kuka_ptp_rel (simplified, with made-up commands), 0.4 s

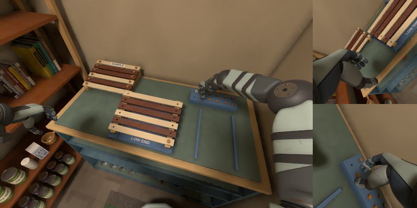R joints 109 22 33 64 25 -6 -36, 689 -252 113, 1 -2 -100, 100 2 1, 24, tips 13 21 104, 20 58 105, 6 58 105, -8 33 55. L joints 170 17 -46 124 -32 -18 -54, 396 379 257, 1 -1 -100, -94 34 -1, 45, tips 13 -11 104, 18 -68 105, 3 -68 106, -11 -68 102. Torso joints 740. Base. Head 0 49. Camera 132 0 671, 66 0 -75, 0 -100 0

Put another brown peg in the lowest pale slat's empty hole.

R: PTP_REL {A1 -12.91, A2 -6.38, A3 -0.98, A4 -23.90, A5 -0.98, A6 -9.43, A7 2.77}
L: PTP_REL {A1 0.16, A2 -0.07, A3 -0.14, A4 0.19, A5 -0.03, A6 0.01, A7 -0.12}
L: GRIP(44.8)
